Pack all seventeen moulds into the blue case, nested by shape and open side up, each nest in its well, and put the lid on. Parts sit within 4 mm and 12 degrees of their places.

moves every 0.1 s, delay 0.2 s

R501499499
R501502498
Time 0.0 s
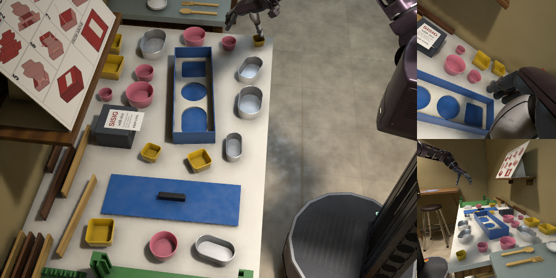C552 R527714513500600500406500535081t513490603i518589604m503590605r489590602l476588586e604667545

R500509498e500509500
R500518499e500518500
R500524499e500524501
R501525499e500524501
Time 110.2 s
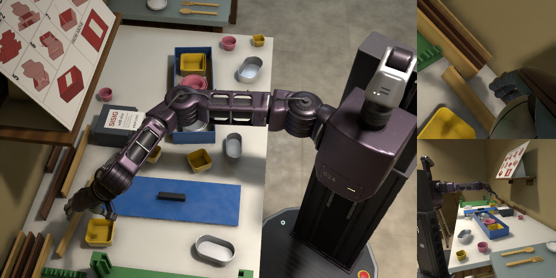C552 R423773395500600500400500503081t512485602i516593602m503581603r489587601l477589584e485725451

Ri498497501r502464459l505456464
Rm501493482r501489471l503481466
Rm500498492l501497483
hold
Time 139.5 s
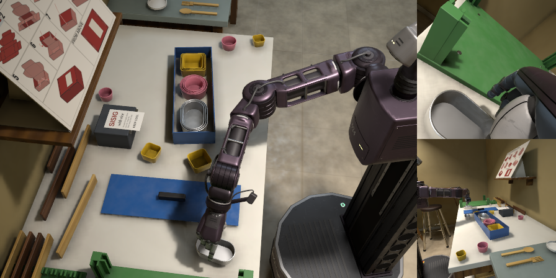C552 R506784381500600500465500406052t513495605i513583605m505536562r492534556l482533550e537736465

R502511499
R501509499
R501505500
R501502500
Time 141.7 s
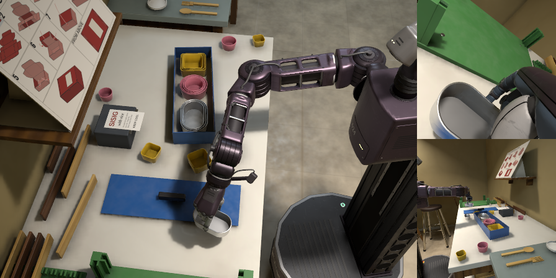C552 R503776402500600500446500416037t513505605i513572605m505536555r492533550l482533545e534729486

R493494555500516500500e507495547
R493495554501516500500m500501499r500501499l500501499e509494542
R493495554501516500500
R493495554501516500500
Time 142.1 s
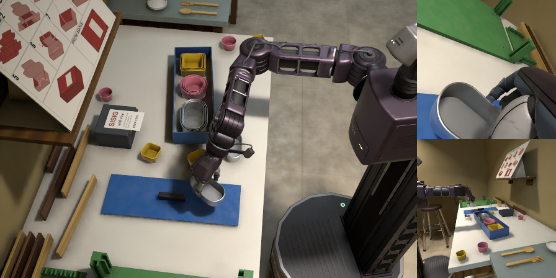C552 R499773425500600500428500431037t513505605i513572605m505537554r492534548l482534543e536727506

R493494554500516499500
R493494554500516499500t502520498r499501499
R493495553501516500500
R493496553501516500500e519495530
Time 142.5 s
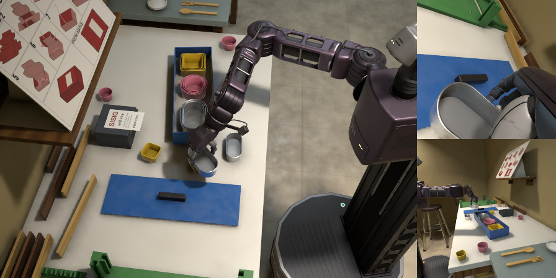C552 R496771449500600500413500450037t513505605i513572605m505537553r492535548l482535543e543726523

R493497554501517500500e522495531
R493498554500517500500e522498528
R493499553500516500500e521500524
R493500549501514500500e520498522
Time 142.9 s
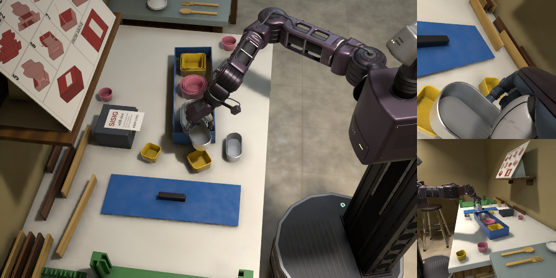C552 R493770472500600500404500473037t513505605i513572605m505537553r491535547l482535543e552725536

R494501543501513500500
R496503534501511500500
R497504527500509500500
R498504517500505500500
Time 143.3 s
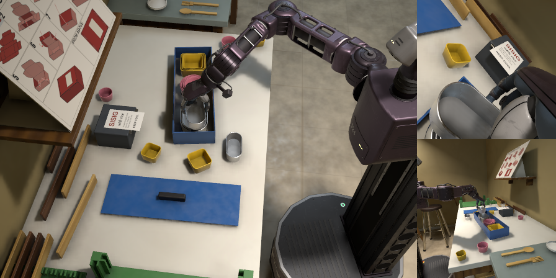C552 R490771491500600501400501492037t513505605i513572605m505537553r491535547l482535543e559725543

R499504510501503500500
R500502504
hold
hold
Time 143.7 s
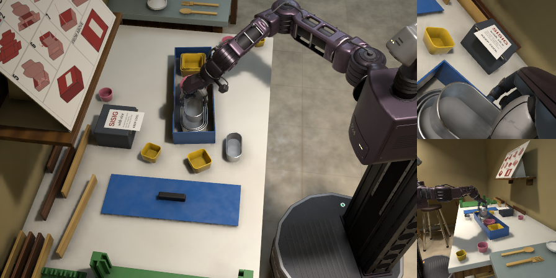C552 R489773497501600501400501497037t513505605i513572605m505537553r491535547l482535543e561726544

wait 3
R501499497
hold
hold
R500499499
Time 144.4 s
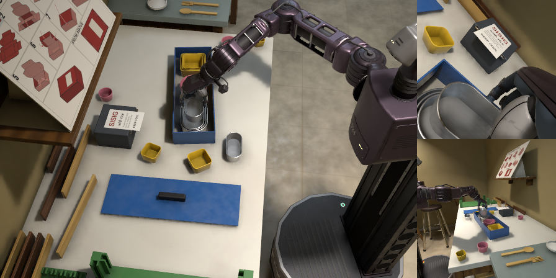C552 R489773496501600501400501497037t513505605i513572605m505537553r491535547l482535543e561726544

Rt500521499r500501500
R501500499
R500504499499500501500
R500510500499499501500
R500516500
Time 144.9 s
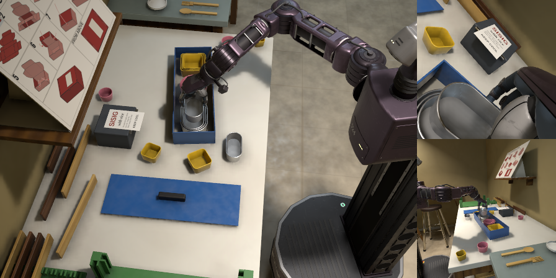C552 R489773496500600501400501497037t513505605i513572605m505537553r491536547l482535543e561726544

R500518500499499500500
R500516499
R501513500
R501509499
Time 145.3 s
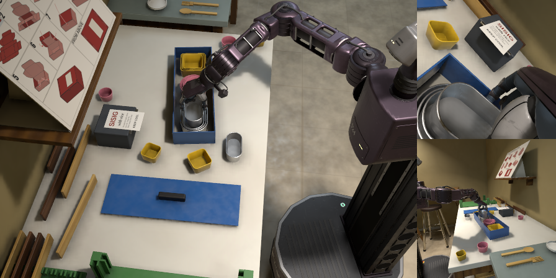C552 R489780496500600499400500496037t513505605i513572605m505537553r491536547l482535543e561729544

R501505499
hold
hold
hold
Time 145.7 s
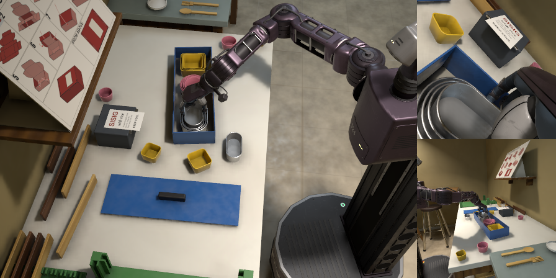C552 R489783496500600499400500496037t513505605i513572605m505537553r491536547l482535543e561730544

Rt500510500i500490500
R501498499t500501500i500499500
R501497499t500498500i500502500
Rt500496500i500504500
R500498500t500490500i500511500m500499502r500500501l500500501
Rt500489499i500512499m500500505r500499504l501498502
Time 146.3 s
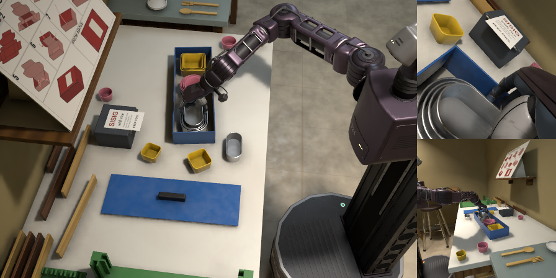C552 R489783496500600499400500496042t513502605i513575605m505537553r491536547l482535543e561730544

Rt500495499i500507499m500499506r500499503l500498504
Rt500499500m500500505r500499505l500499503
R501498499m500500504r500499504
R501494498i500499500m500500503r500499504l500500501
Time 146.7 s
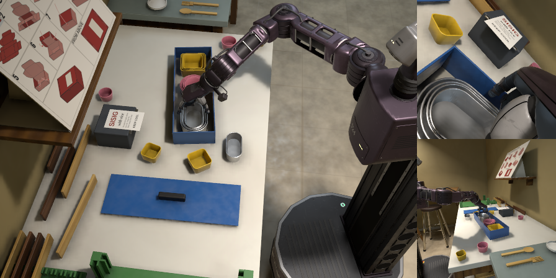C552 R489783496500600499400500496055t513493604i513586605m505536559r492535551l482533546e561730544

R501489496500499500500r500500502l500500501
R502486490501497500500l500500501
R503485482501495500500r500500501l501500501
R505490468500491500500l501500501
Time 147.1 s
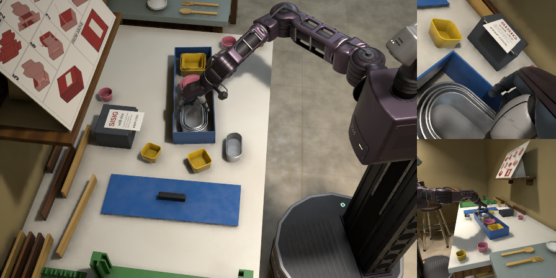C552 R489779495500600500400500494055t512493604i513585605m505536562r492534555l481533548e561729544

R507496457500487500500l500500501e485497486
R508500449500485500500l500500502e481497481
R508501446500484500500
R507506450500485500500
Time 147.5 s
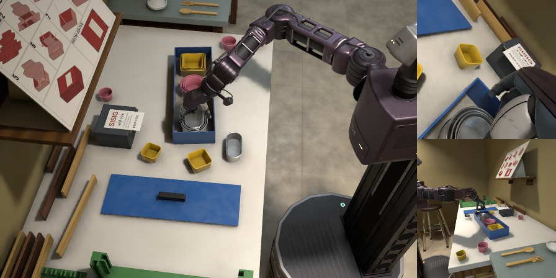C552 R491777478500600500403500477055t512493604i513585605m505536562r492534556l482533549e555727538

R507511457500487500500
R506513466500490501500
R504511474500493501500
R503508482500495500500
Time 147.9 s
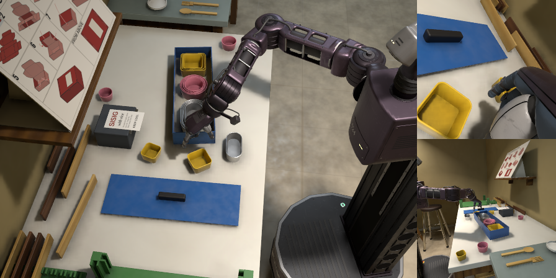C552 R494781460500600500409500459055t512493604i513585605m505536562r492534556l482533550e547730529

R502505489500497500500
R502502495
hold
R501499499
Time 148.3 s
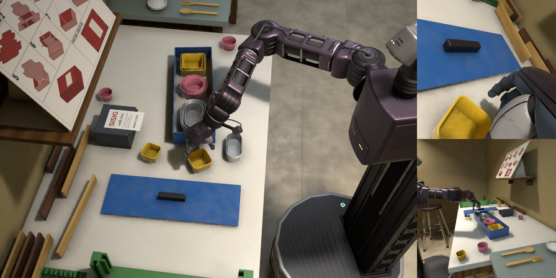C552 R494783455500600500411500454055t512493604i513585605m505536562r492534556l482533550e546732526

hold
R501500499
R501504499
R501508500
R501511500500499499500
R501512500
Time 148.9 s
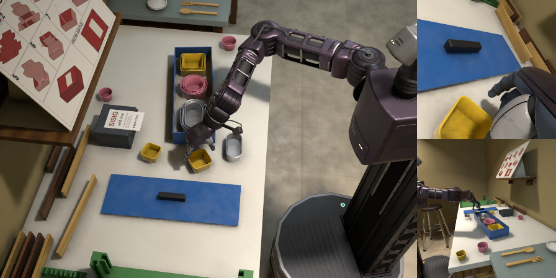C552 R494784455499600500411500454055t512493604i513585605m505536562r492534556l482533550e546733526

R501510499500500500500
R501506499
hold
hold
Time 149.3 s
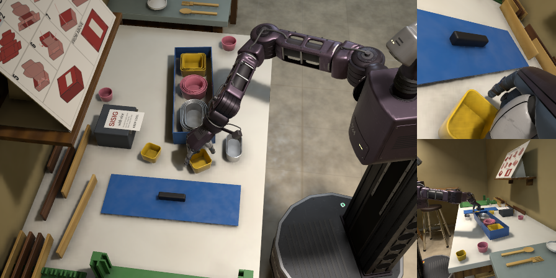C552 R494789455500600500411500454055t512493604i513585605m505536562r492534556l482533550e546735525

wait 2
R501500499t500506500i500494501
Rt500512500i500486501
Rt500511500i500487500
R500500499t500510500i500490500
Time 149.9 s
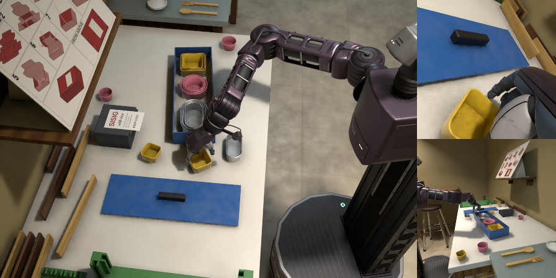C552 R494789455500600500411500454045t513499605i513578606m505536562r492534556l482533550e546735525

Rt500503500i500499500
R501499500t501510500i501492500m500500498r500500498l500500498
R501494501t501518500i501483500m500500497
R501488503t501519499i501481499r500500497l501500498
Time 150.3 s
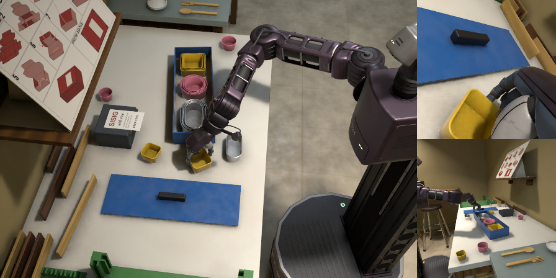C552 R494790455500600500411500454040t513503604i513574605m505536562r492534555l482533550e546735525

R501477507500501500500t501521498i501479498m500500497l501501498e503485508
R500468513500502500500r500500498
R500464519500503500500m500500497r500500498l500500498
R499466523500503500500i502479498r500500498l500500498
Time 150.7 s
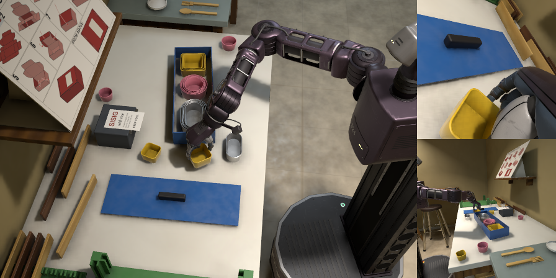C552 R494781458500600500411500455038t513504605i512573605m505537558r492534552l482534547e547730528

R498476531500504500500
R498487537500505500500m500500498r500500498l500500498
R498494546500506500500
R497498551500506500500
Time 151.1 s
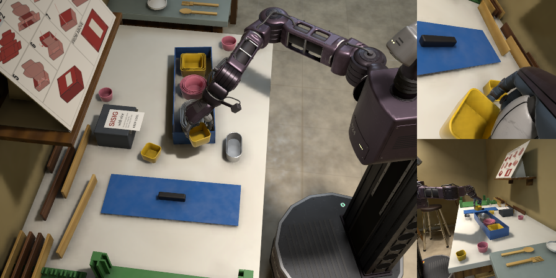C552 R493771471500600500408500461038t513504604i513573606m505537556r492534550l482534545e553726536

R497500554501506500500m500501498r500501498l500501499e526497524
R497501554501507500500e525497521
R497501554500507500500e524497519
R497502554500507500500
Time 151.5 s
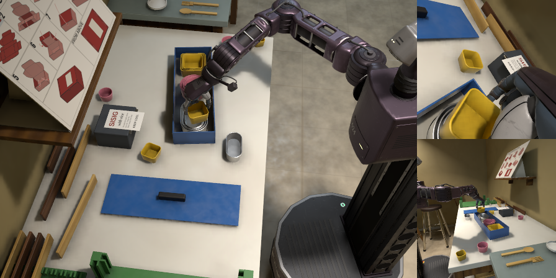C552 R492771494500600500405500469038t513504604i513573606m505537553r492534548l482535543e564725546

R497501554501507500500
R497501554501507500500
R497501553501507500500
R497501554500507500500
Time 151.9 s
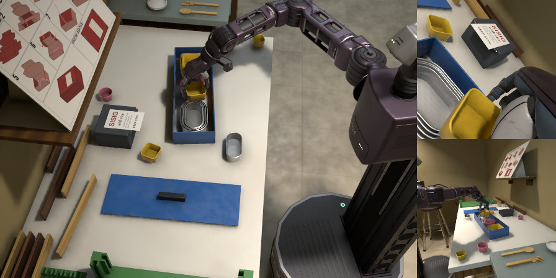C552 R490771517500600500402500479039t513504604i513573606m505538553r492535548l482535543e573725552

R497501553500507500500
R497501553501507500500
R497501549501506500500
R497501542500505501500
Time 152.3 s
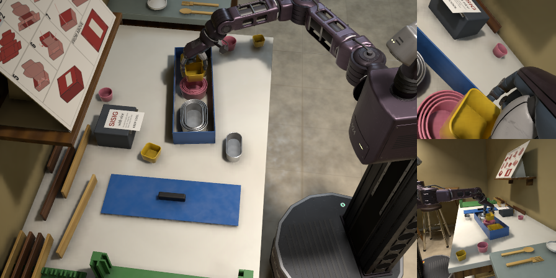C552 R489772541501600500401501489039t513504604i513573606m505538553r492535548l482535543e577725555

R498501534500505501500
R499500527501504500500
R499499518
R500499510501501500500
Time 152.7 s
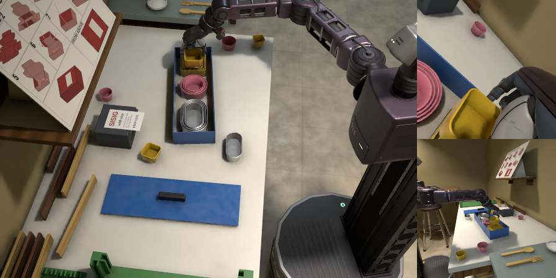C552 R488773557500600500400500496039t513504604i513573606m505538553r492535548l482535543e577726555

hold
hold
hold
R500505499
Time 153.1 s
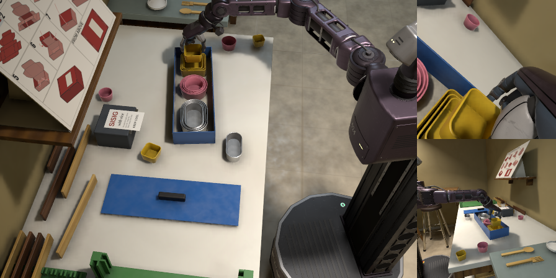C552 R488773559500600500400500497039t513504604i513573606m505538553r492535548l482535543e577726554

R500511498501501501500
R500516498
R501517498
R502516497
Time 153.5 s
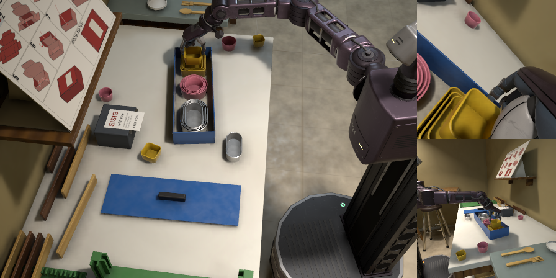C552 R487777559499600501400499498039t513504604i513573606m505538553r492535548l482535543e577727554

R504513496
R504508497
R503504498
R501502498
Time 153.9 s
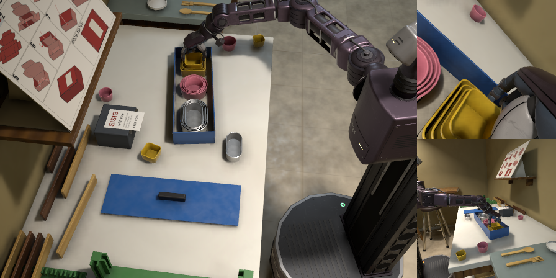C552 R488783558499600501400499498039t513504604i513573606m505538553r492535548l482535543e577728555

hold
R499499500
R497499502e495497498
hold
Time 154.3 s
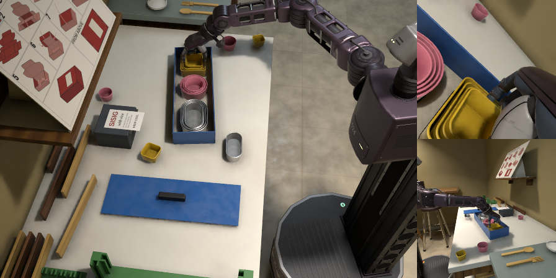C552 R488784558499600501400499498039t513504604i513573606m505538553r492535548l482535543e577729554

hold
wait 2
R501498499t500510500i501489500
Rt499500500i500499500
R501497499t500498500i500502500
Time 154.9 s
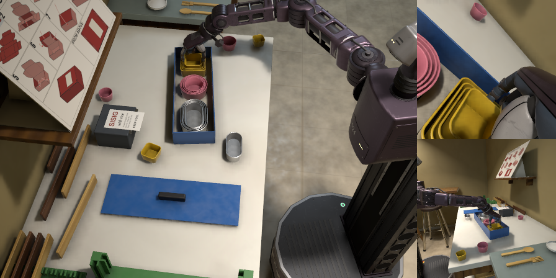C552 R487784559499600501400499498039t513504604i513573606m505538553r492535548l482535543e576728554

R501497499t501496500i500504500
Rt501491500i500510500m500499502r500500502l500500501
Rt500490500i500511499m500500505r500498503l500499503
Rt500494500i500506499m500500505r500499505
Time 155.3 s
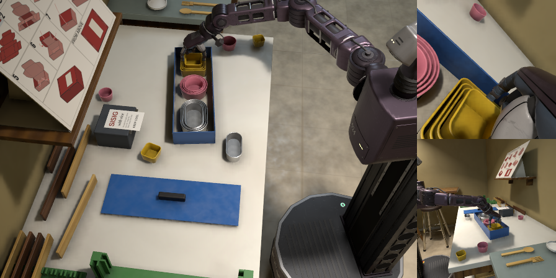C552 R487783559499600501400499498045t513500604i513577606m505537553r492535548l482535543e576728554

Rm500500505r500500503l501498503
R500498499t500505500i500495500m500499505r500501505l501499504
R501494499t500506502i500494502r500500503
R502490500t500503500i500497500
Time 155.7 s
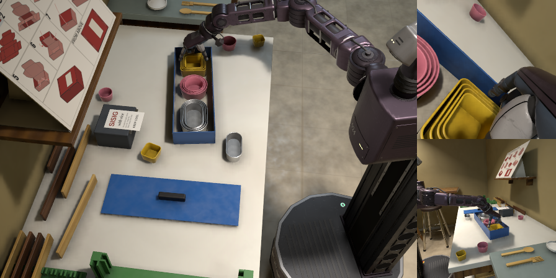C552 R488783559499600501400499498056t513493604i513585605m505537559r492534552l482533547e576728554

R506486504500499500500t500507501i500493501
R510484509t500514501i500485501m500500498r500500498l500500498
R518488517500498500500t500520501i501482500m500500497
R526494525500498500500t500494499i500510498m500501501r500500501l500500501
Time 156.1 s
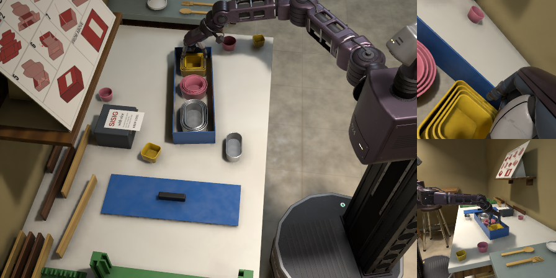C552 R489779560500600501400500497042t513500605i513575607m505536562r492533555l482533549e579726555

R533498531499497500500t500499499i499510499m500500502
R536499534499496500500t500489498i500511498
R537502535500496500500t500492499i500513497m500500501
R535505533500497499500i500512497
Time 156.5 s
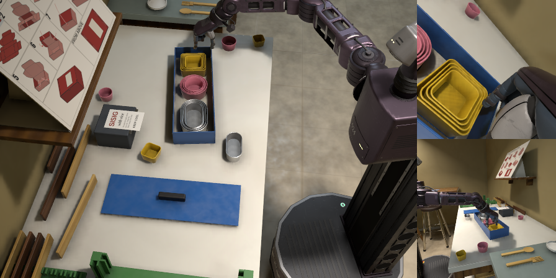C552 R500776572499600500400499493035t513506605i513571608m505536562r492533555l482533550e589725559

R531509530500497499500
R527513525
R521512520500498500500
R516510515
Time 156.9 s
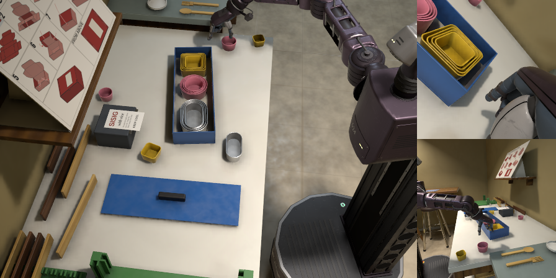C552 R514779586500600500401500488048t513497605i513579607m505537562r492533556l482533550e596725561

R511507509500499500500
R507504505
R503501502
hold
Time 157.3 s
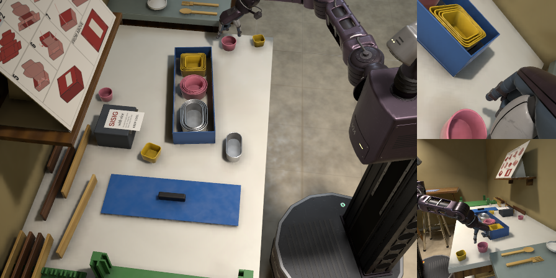C552 R521784592500600500401499487048t513497605i513579607m505537562r492533556l482533550e597725561

hold
hold
hold
R500504498
R500508498
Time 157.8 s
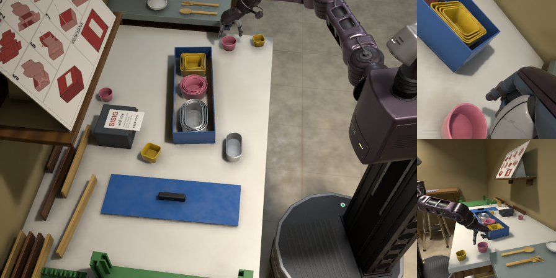C552 R521784592500600500401500487048t513497605i513579607m505537562r492533556l482533550e597725561

R500511499500500499500
R500512499
R500510498
R500505498
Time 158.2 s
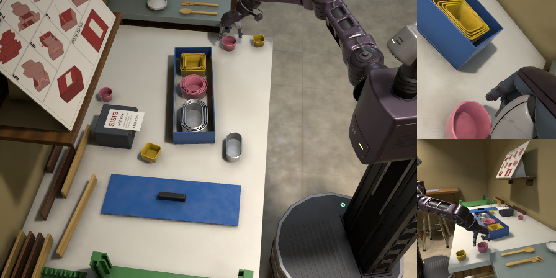C552 R521788592500600500401500487048t513497605i513579607m505537562r492533556l482533550e595726561

hold
R500500499
hold
hold
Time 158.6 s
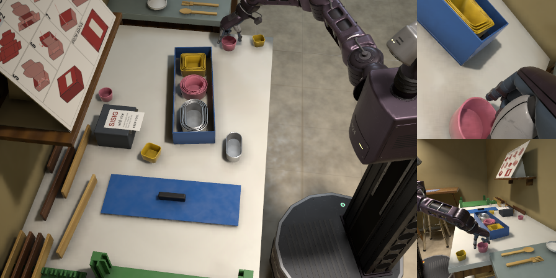C552 R521790592500600500401500486048t513497605i513579607m505537562r492533556l482533550e595726561

Rt500505500i500500499
R501500498t500511500i500494499
Rt500511500
Rt500510500
R500499499t500498500i500502499
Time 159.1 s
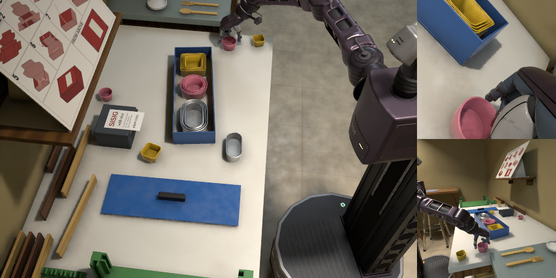C552 R521790592500600500401500487038t513504605i513574607m505537562r492533556l482533550e595726561

R500498499t500503500i500497501m500500499r500500499l500500499
R499494497t501511499i501488500m500500497r500500498l500500498
R498489495t501521497i501481499r500500497
R495481489m500500497l501500498
